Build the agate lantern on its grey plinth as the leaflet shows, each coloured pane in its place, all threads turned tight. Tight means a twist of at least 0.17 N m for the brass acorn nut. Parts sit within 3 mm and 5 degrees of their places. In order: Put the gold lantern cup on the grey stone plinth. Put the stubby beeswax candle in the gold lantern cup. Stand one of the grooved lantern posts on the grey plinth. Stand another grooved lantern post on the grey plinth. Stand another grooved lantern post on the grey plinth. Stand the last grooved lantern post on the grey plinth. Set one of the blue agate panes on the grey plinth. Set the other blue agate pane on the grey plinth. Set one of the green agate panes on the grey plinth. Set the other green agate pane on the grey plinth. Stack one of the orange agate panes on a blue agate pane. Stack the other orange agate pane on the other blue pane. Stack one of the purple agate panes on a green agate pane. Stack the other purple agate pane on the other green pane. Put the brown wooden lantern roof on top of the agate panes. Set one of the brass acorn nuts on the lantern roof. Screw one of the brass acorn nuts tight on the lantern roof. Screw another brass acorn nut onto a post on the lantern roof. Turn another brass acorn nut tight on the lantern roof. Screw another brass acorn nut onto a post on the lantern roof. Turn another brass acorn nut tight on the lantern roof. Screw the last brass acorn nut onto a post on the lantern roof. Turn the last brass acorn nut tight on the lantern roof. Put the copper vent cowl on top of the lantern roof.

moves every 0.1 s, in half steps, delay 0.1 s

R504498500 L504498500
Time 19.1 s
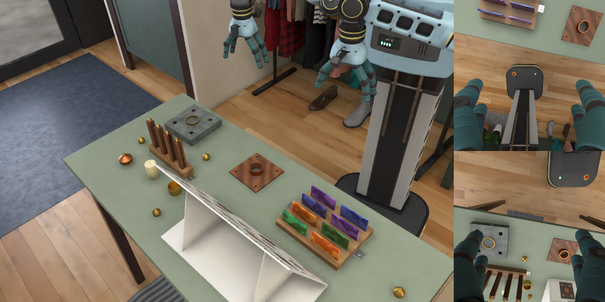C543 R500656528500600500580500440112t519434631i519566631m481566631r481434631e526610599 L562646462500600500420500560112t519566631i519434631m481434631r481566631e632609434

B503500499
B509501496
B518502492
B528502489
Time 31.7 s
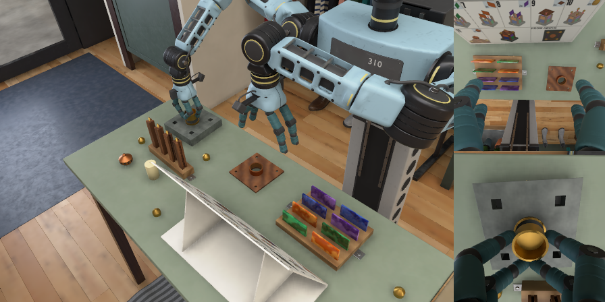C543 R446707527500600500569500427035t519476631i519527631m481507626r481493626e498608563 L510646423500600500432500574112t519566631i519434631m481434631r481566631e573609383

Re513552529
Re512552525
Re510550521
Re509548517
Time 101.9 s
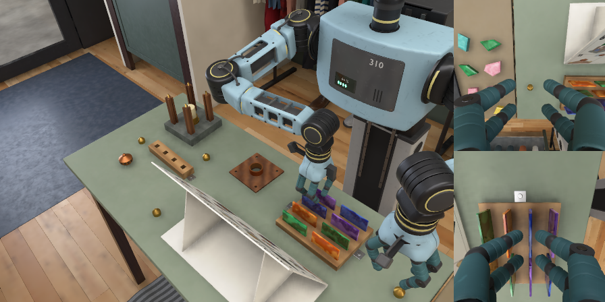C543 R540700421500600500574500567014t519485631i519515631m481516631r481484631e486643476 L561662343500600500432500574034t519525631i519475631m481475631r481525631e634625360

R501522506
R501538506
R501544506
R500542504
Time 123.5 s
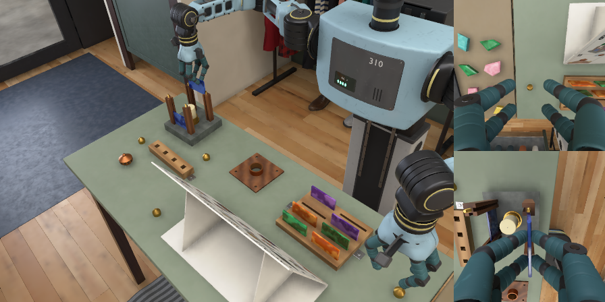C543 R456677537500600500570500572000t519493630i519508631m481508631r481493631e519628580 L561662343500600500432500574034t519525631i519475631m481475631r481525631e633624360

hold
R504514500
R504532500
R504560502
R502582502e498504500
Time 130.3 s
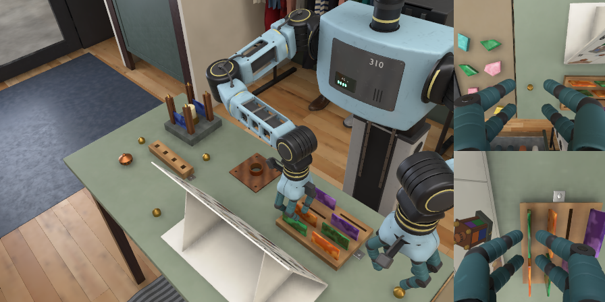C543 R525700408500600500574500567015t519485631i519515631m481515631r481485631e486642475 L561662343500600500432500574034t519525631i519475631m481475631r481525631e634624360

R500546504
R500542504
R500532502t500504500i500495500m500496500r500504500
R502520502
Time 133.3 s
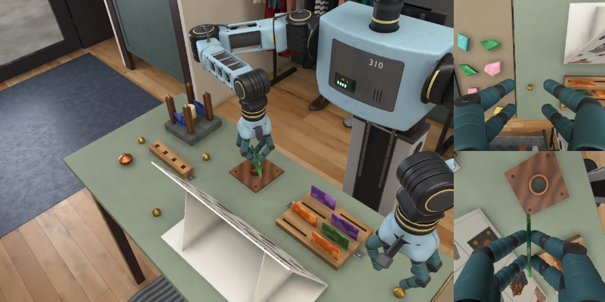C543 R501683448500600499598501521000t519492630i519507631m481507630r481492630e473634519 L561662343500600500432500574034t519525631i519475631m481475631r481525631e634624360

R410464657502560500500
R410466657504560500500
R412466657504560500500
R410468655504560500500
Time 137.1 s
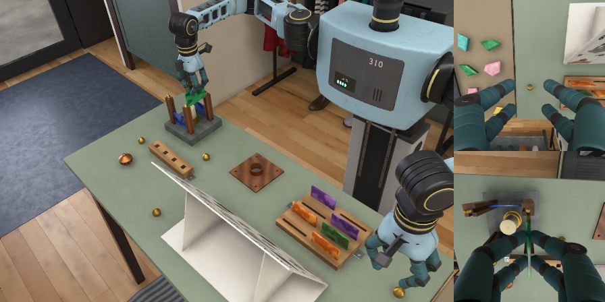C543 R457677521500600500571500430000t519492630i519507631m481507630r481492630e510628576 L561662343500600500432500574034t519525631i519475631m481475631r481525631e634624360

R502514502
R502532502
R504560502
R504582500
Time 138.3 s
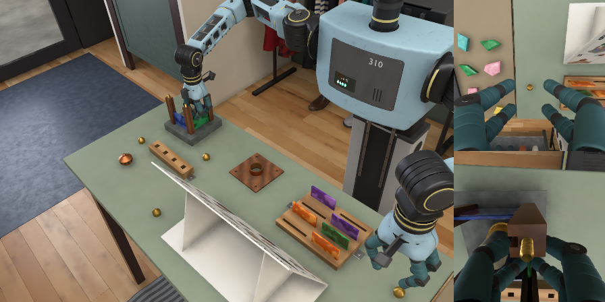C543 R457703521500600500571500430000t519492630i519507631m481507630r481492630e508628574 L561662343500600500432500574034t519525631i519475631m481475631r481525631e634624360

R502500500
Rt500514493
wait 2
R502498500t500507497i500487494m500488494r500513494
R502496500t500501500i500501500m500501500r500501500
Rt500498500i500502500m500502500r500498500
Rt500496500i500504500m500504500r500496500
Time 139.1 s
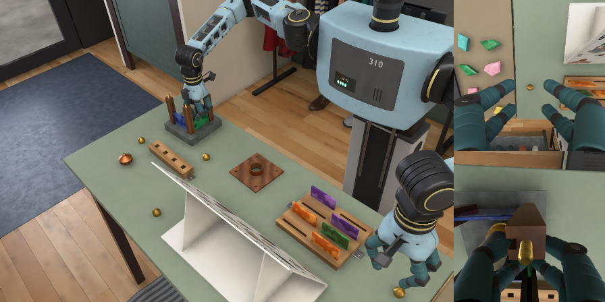C543 R457703521500600500571500430001t519491630i519509631m481509630r481491631e508628574 L561662343500600500432500574034t519525631i519475631m481475631r481525631e633624360

hold
hold
Ri500503500m500502500r500498500
Rt500499500i500503500r500498500
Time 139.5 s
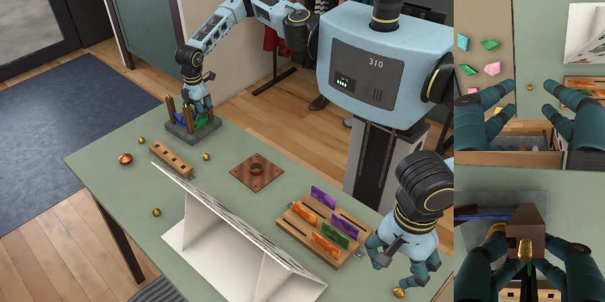C543 R457703521500600500571500430008t519487630i519512631m481512630r481488631e508628574 L561662343500600500432500574034t519525631i519475631m481475631r481525631e633624360

Rm500502500
R502496500t500498501m500502501
R502480500
R502458500i500502500m500502500r500498500
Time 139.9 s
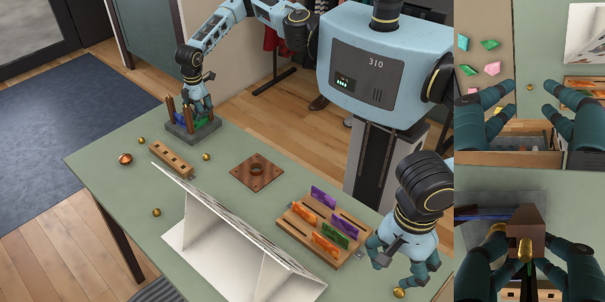C543 R457703521500600500571500430012t519486631i519514631m481514631r481486631e508628574 L561662343500600500432500574034t519525631i519475631m481475631r481525631e634624360

R502424500t500499500m500501500
R504396500i500501500m500501500
R511394491500496500500
R522410474500490500500e494508497
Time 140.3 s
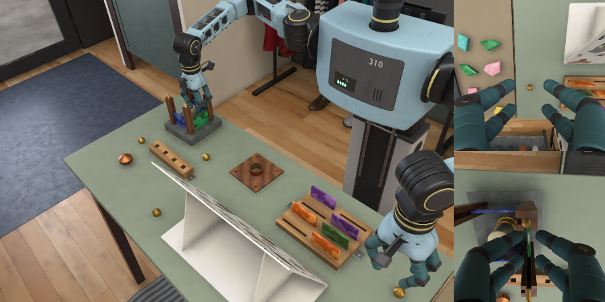C543 R457691521500600500571500430014t519485631i519515631m481515631r481485631e510627575 L561662343500600500432500574034t519525631i519475631m481475631r481525631e633624360

R548438438502478500500
R573460402500466500500
R593482376500456498500
R607496361500450498500
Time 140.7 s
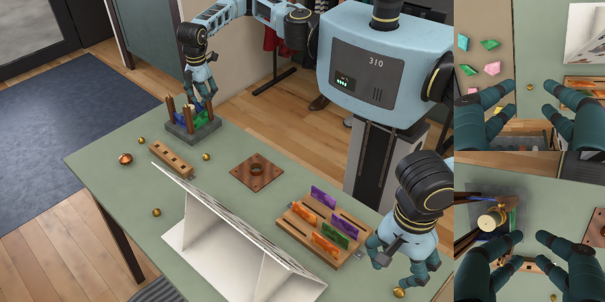C543 R464681510499600500579501439015t519485631i519515631m481515631r481484631e508628575 L561662343500600500432500574034t519525631i519475631m481475631r481525631e634624360

R613506353500448498500
R616514350498446498500
R616518350498446498500
R618520350498446498500
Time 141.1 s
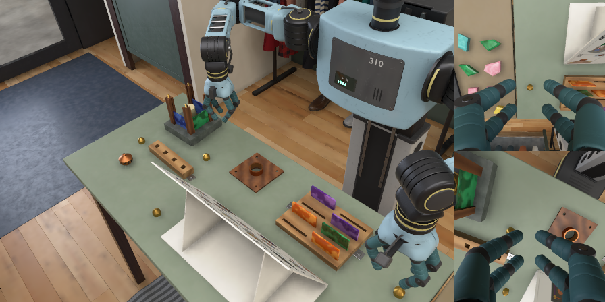C543 R482682487499600501593501464015t519485631i519515631m481515631r481484631e494629564 L561662343500600500432500574034t519525631i519475631m481475631r481525631e634624360

R618522350498446498500e399528328
R618524350498446498500e417524308
R618526350496446500500
R618528352496446500500
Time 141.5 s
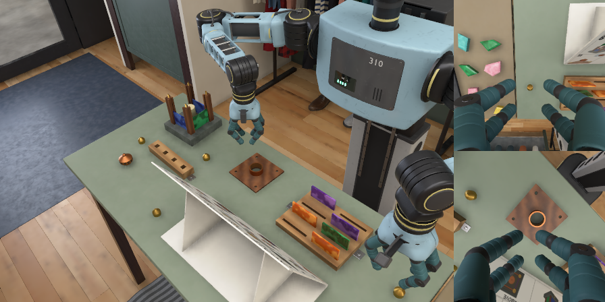C543 R500685462500600501600500493015t519485631i519515631m481515631r481484631e477633538 L561662343500600500432500574034t519525631i519475631m481475631r481525631e634624360

R618528352496448500500
R618530352498448498500
R618532352498448498500
R618532352496446500500
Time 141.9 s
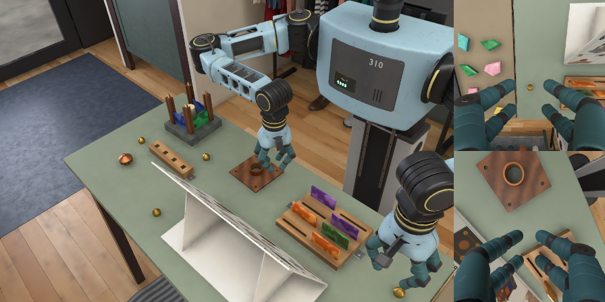C543 R517690438500600502598500522015t519485631i519515631m481515631r481484631e473637504 L561662343500600500432500574034t519525631i519475631m481475631r481525631e634624360

R618534352496446500500
R615532354496448500500
R611532359496450500500
R602530371496454500500
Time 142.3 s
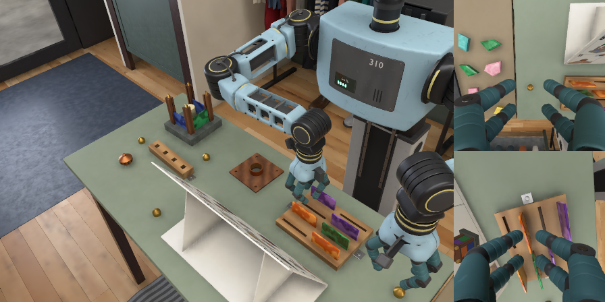C543 R538696411500600502585499552015t519485631i519515631m481515631r481484631e490641470 L561662343500600500432500574034t519525631i519475631m481475631r481525631e634624360

R581524399494462499500
R559518429494472499500
R534510459
R516504481496492500500
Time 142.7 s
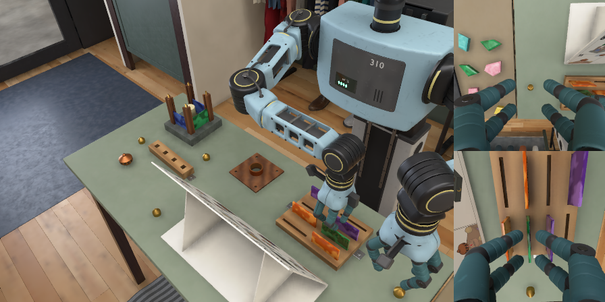C543 R549699397500600501575499566015t519485631i519515631m481515631r481484631e503642458 L561662343500600500432500574034t519525631i519475631m481475631r481525631e634624360

R507502495
hold
hold
hold
hold
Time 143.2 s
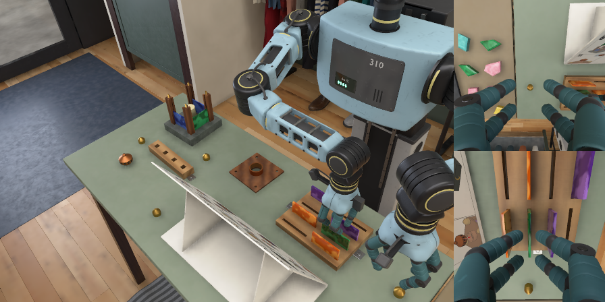C543 R549700396500600500574500567015t519485631i519515631m481515631r481484631e504642458 L561662343500600500432500574034t519525631i519475631m481475631r481525631e634624360

hold
R498498504
hold
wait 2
R500510504
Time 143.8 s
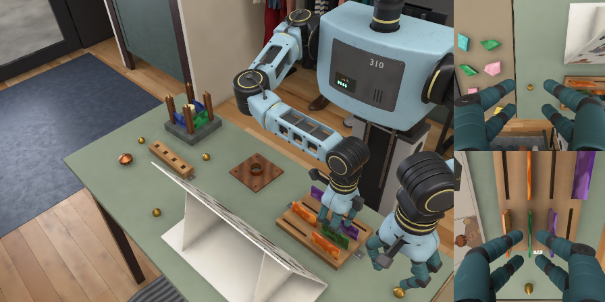C543 R549700396500600500574500567015t519485631i519515631m481515631r481484631e503642458 L561662343500600500432500574034t519525631i519475631m481475631r481525631e634624360

R500524504
R500538504
R500544504
R500542504
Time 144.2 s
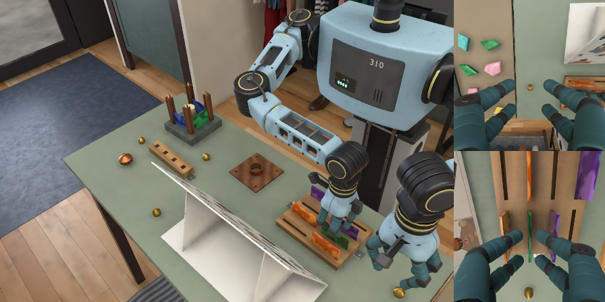C543 R549704397500600500574500567015t519485631i519515631m481515631r481484631e504643458 L561662343500600500432500574034t519525631i519475631m481475631r481525631e634624360

R502532504t500505500i500495500m500495500r500504500
R500520504
R500512502
R500506502t500505500i500495500m500495500r500504500
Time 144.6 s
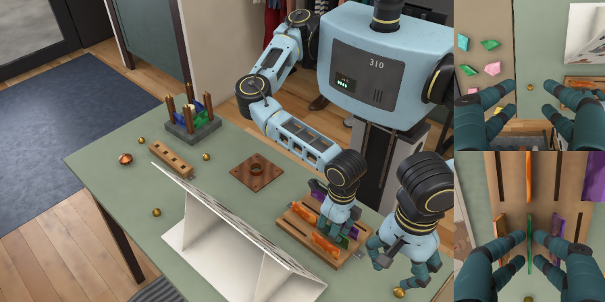C543 R549709397500600500574500567007t519489631i519512631m481512631r481487631e504646458 L561662343500600500432500574034t519525631i519475631m481475631r481525631e634624360

R500504502t500505500i500495500m500495500r500504500
Rt500505500i500495500m500495500
Rt500499500i500501500m500501500r500504501
Rt500504498i500494497m500494497r500504498
Rt500511494i500484492m500485492r500513493
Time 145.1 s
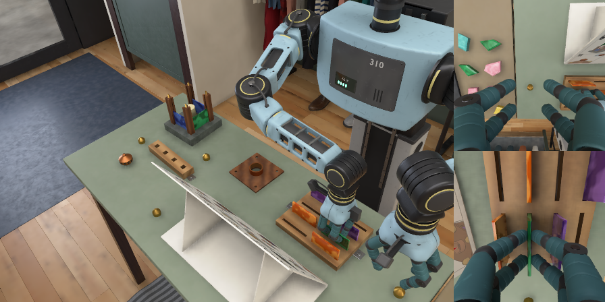C543 R549710397500600500574500567003t519491632i519510632m481510632r481491631e504646458 L561662343500600500432500574034t519525631i519475631m481475631r481525631e634624360

Rt500517492i500476487m500476487r500521488
Rt500517491i500475486m500475486r500523487
hold
R500492504
R500482504
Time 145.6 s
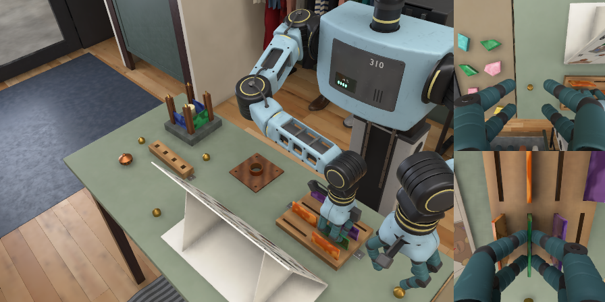C543 R549710397500600500574500567000t519493630i519508631m481507630r481492630e504646458 L561662343500600500432500574034t519525631i519475631m481475631r481525631e634624360

R500466502
R500452502
R500444502
R499442506
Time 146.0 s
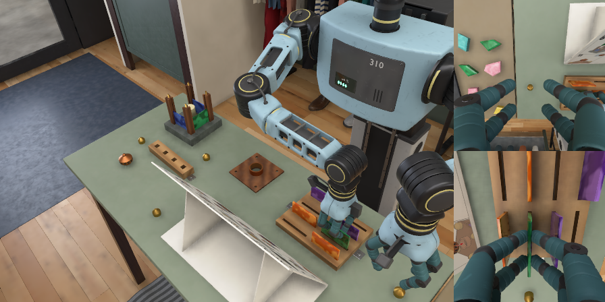C543 R549705397500600500574500567000t519493630i519508631m481507630r481492630e504644458 L561662343500600500432500574034t519525631i519475631m481475631r481525631e634624360

R493438513500504500500
R481432528500508500500
R459428559500518500500
R434430588500526500500
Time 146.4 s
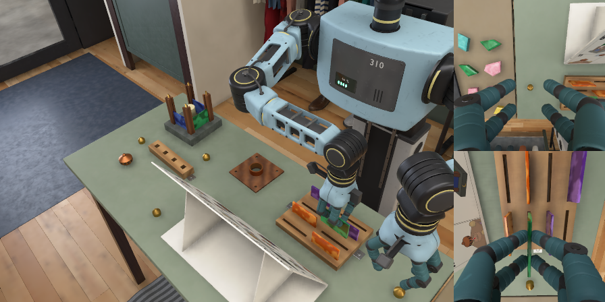C543 R547695399500600500576500565000t519493630i519508631m481507630r481492630e501640459 L561662342500600500432500574034t519525631i519475631m481475631r481525631e634624360

R413438615502534500500
R402444628502538500500
R398452635502540500500
R395456639502542500500
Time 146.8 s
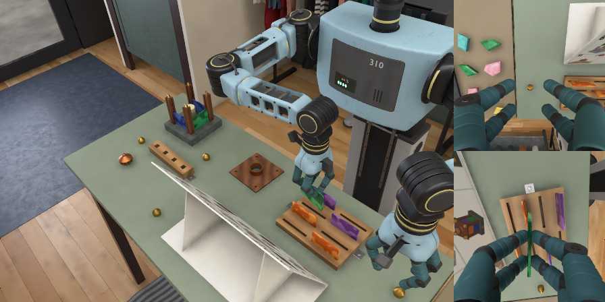C543 R534684416500600499586501550000t519493630i519508631m481507630r481492630e487636472 L561662343500600500432500574034t519525631i519475631m481475631r481525631e634624360

R395460641504542500500
R393462643504544500500
R393466643504544500500
R393468643504544500500
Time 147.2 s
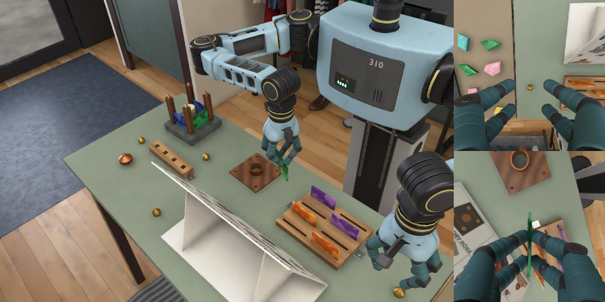C543 R517678438500600499596500529000t519493630i519508631m481507630r481492630e475634497 L561662343500600500432500574034t519525631i519475631m481475631r481525631e634624360

R395470643504542500500
R395472643504542500500
R395472643504544500500
R395474643502544500500
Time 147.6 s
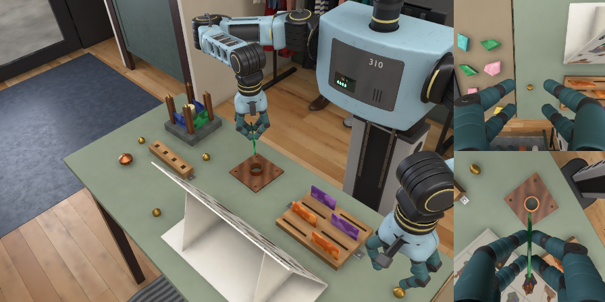C543 R497673463500600499600500502000t519493630i519508631m481507630r481492630e476632535 L561662343500600500432500574034t519525631i519475631m481475631r481525631e634624360

R393476643502544500500
R393478643502544500500
R393478645502544500500
R393480645502544500500
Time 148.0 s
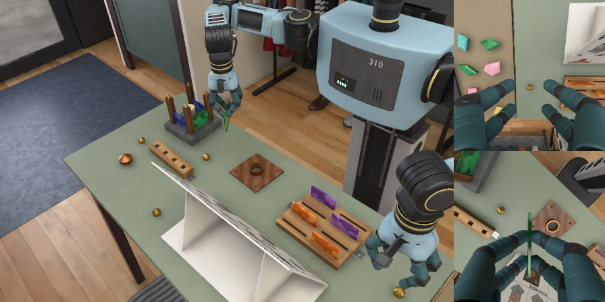C543 R482669482501600499598499481000t519493630i519508631m481507630r481492630e486630555 L561662343500600500432500574034t519525631i519475631m481475631r481525631e634624360

R393482645504544500500e580494575
R395484645504544500500e569498556
R395486645502544502500t499515492i500475485r500523486e557502541
R395490645502544502500
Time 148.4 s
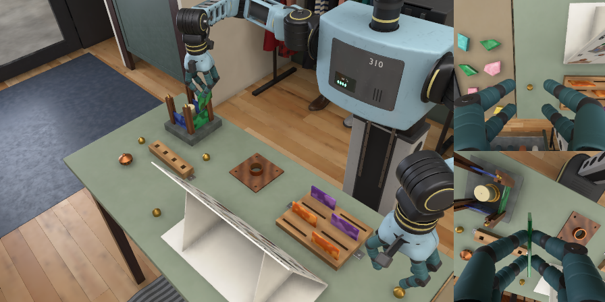C543 R464667505501600499591499458000t519493630i519508631m481507630r481492630e500628569 L561662343500600500432500574034t519525631i519475631m481475631r481525631e634624360

R393496645502544502500
R397502639502542502500
R411512623504536502500
R429522600504530502500
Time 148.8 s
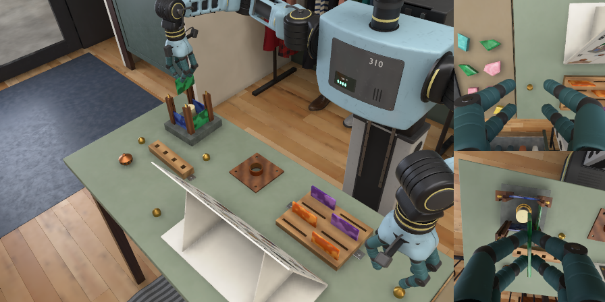C543 R447666527501600498579498438000t519493630i519508631m481507630r481492630e506628573 L561662343500600500432500574034t519525631i519475631m481475631r481525631e634624360

R456532566504520502500
R477536536
R493528515
hold
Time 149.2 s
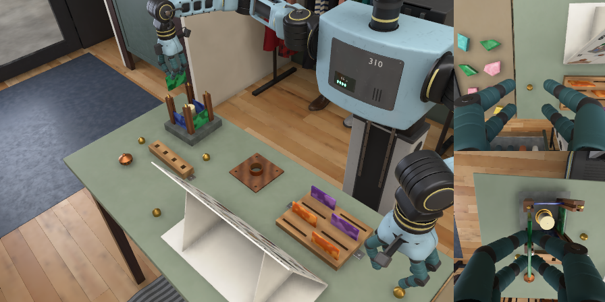C543 R440671537501600500572499430000t519493630i519508631m481507630r481492630e506627573 L561662343500600500432500574034t519525631i519475631m481475631r481525631e634624360

hold
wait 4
R504498500
R504498498
hold
